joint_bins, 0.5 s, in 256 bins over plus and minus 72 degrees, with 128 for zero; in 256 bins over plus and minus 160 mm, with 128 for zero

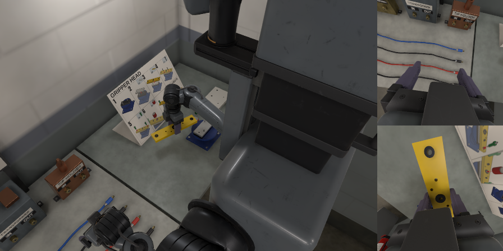R joints 21 2 18 73 -49 -96 -36, 526 -310 114, 0 0 -100, 93 -37 0, 48. L joints -22 7 -7 136 10 -79 0, 399 237 255, 57 0 -82, 0 -100 0, 94. Torso joints 642. Base. Camera -24 343 1116, 38 -53 -76, -81 -58 0

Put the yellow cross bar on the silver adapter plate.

135 137 152 119 99 125 97 103 128 128 128 128 128 128 128 255 128 128 128 128
